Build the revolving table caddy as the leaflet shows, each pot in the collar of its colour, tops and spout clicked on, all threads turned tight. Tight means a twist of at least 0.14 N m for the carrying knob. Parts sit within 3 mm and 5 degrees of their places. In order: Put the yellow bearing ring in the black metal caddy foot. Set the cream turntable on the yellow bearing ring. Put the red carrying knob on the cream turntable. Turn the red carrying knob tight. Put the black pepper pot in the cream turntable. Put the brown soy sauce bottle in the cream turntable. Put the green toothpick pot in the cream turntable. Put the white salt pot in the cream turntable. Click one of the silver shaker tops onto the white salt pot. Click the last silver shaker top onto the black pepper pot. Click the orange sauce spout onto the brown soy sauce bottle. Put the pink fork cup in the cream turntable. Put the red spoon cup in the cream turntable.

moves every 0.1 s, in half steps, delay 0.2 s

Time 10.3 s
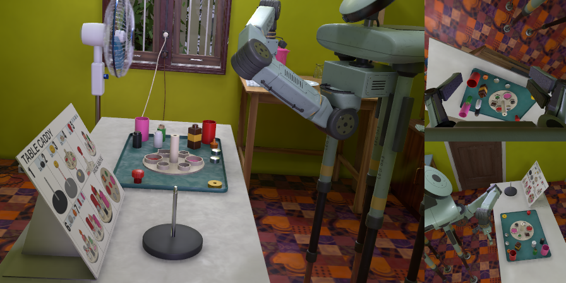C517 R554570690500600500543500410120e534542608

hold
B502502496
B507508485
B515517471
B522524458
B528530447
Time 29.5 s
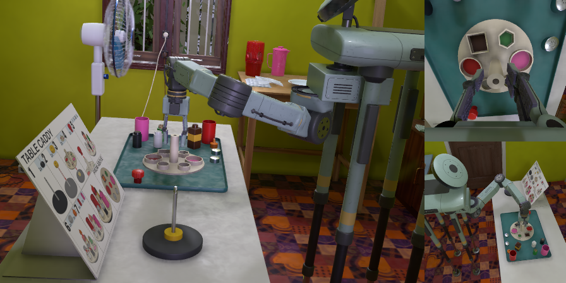C517 R479618639500600500600500492044e518559557

hold
hold
hold
hold
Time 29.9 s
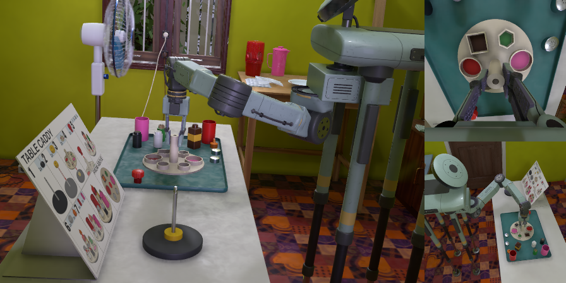C517 R479618639500600500600500492028e518559557

hold
hold
R501476498
R501452492500496500500
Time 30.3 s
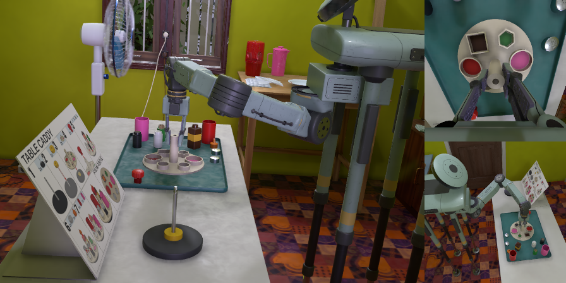C517 R479618639500600500600500492028e518559557

R504434465500484500500
R506430439500472500500
R508440420500466500500
R509452414500464500500
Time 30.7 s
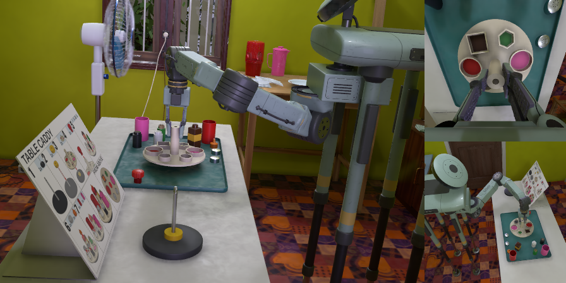C517 R480606632500600500600500504028e524553553

R507460412500462500500
R507462412498460499500
R509466414498462499500
R509468414500462500500
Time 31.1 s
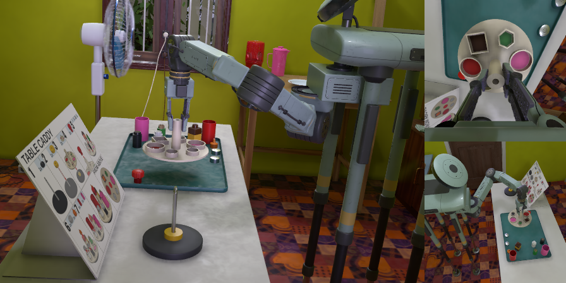C517 R482596610500600500593500536028e539549543

R510468410500462500500
R509466412498462499500
R508468416498464499500
R509468412500462500500
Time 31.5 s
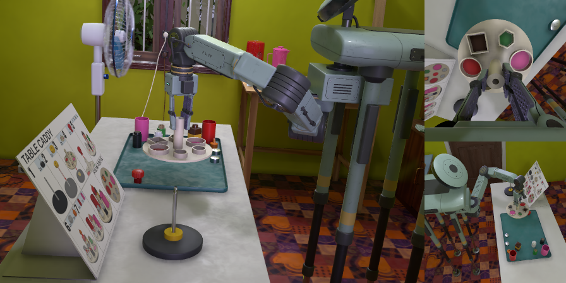C517 R484589593500600500581500558028e553547537

R509468412500462500500e539516478
R509468414498462499500e530518481
R506472415498462499500e532506486
R509472414500462500500e532506488
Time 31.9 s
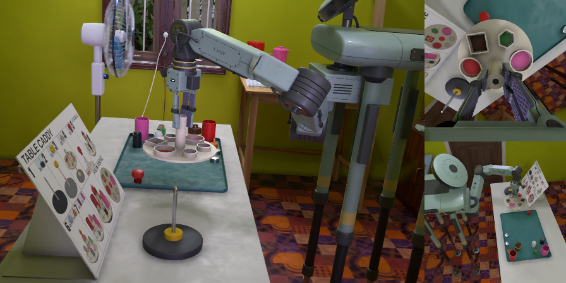C517 R487583574500600500561500579028e563549533

R509472412500462500500e527508490
R507476418498466499500e520508492
R505484436498472499500
R504492459500482500500
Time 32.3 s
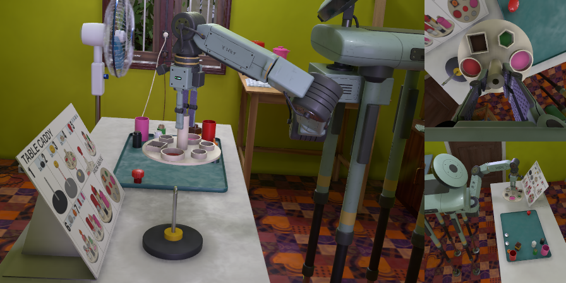C517 R489577555500600500536500593028e569550530

R502496477500490500500
hold
hold
hold
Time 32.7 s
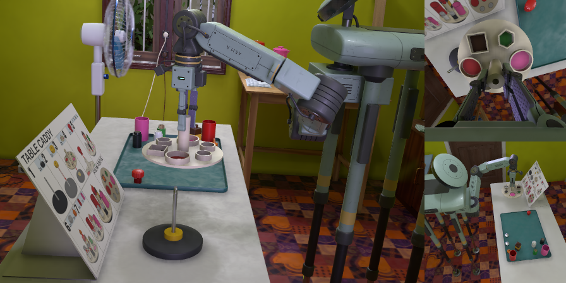C517 R490576549500600501528499596028e571550530

hold
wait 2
R499500478
R497500454
R497502429500500500500
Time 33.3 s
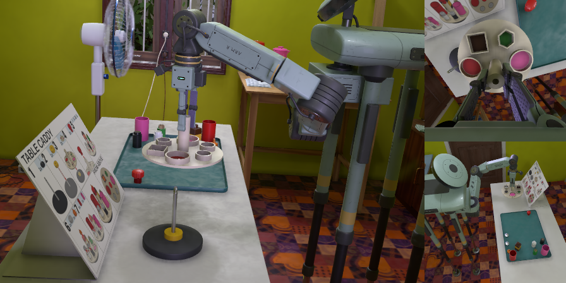C517 R489576546500600500528500596028e571551530

R495504411
R496504401
R494504401e501496503
R495504405e499484508
